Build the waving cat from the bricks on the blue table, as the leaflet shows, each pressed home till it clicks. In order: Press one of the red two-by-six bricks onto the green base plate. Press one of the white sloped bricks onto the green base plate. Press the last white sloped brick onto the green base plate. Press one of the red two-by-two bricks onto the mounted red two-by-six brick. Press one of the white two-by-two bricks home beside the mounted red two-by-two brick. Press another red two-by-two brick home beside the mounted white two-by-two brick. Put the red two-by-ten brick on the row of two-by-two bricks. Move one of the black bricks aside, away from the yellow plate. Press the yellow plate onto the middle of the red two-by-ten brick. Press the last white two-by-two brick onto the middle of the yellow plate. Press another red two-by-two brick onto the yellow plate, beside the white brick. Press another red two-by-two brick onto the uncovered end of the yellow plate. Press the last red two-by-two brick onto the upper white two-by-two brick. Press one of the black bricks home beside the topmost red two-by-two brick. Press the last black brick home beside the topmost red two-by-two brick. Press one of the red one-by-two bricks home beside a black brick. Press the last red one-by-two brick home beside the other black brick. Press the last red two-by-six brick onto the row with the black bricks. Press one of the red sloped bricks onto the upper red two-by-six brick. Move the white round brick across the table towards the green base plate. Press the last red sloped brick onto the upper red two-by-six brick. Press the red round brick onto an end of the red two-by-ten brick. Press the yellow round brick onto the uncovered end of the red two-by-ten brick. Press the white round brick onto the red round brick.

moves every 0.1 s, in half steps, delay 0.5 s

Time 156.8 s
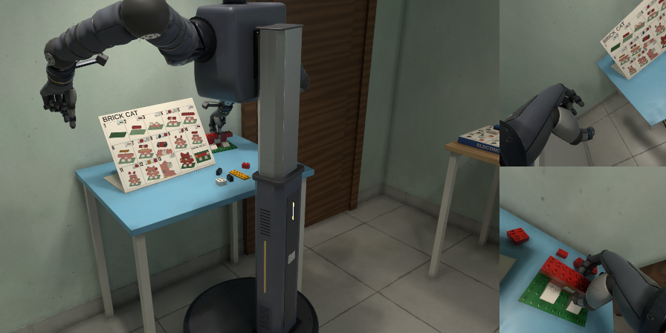C522 R456662741500600500453500588042t515517624i524574625m507574625r490541560l478540554e545594702 L373585543500600500559500419031t515485624i515422625m506457574r490460566l479460559e447512480

Rt500504500i500497501m500496500
Rt500505500i500496501m500495500
Rt500505500i500496500m500495500
Rt500504500i500494500m500495500
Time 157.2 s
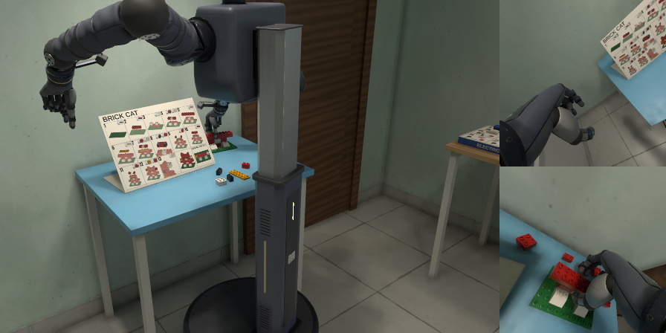C522 R452661739500600500453500588041t515519624i524574625m506575625r490540565l479539558e542595702 L373585543500600500558500419031t515485624i515422625m506457574r490460566l479460559e447512480

Rt500504500i500494500m500495500
Rt500499500i500495500m500499500
Rt500507499i499497499m500497499
Rt502522494i499491497m500490496r500500498l501500498
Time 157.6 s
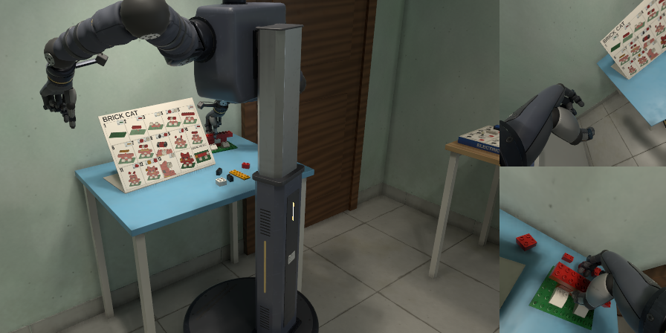C522 R452662739500600500453500588035t515522624i524572626m506572625r490540566l478539559e542595702 L373585543500600500558500419031t515485624i515422625m506457574r490460566l479460559e447512480

Rt504535487i498485495m499484494r500500497
Rt504537484i498482493m499482492l501500497
Rt504537484i497480493m499481492r500500497
R500506500r500500497l501500497
